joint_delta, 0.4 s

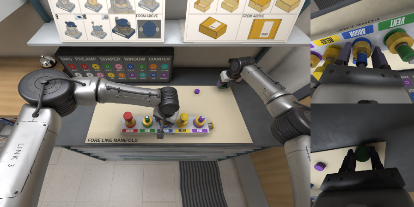R joints 76 36 -80 46 80 -75 10, 703 -401 38, 15 0 -99, 0 -100 0, 39. L joints 94 9 -107 98 91 -73 -118, 457 -44 74, 0 0 -100, 43 90 0, 56. Torso joints 289. Base. Head 0 59. Camera 228 0 603, 52 0 -85, 0 -100 0

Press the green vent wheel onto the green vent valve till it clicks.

R523558507713472447654461 L503501502501503498504500 B500500500 E500500
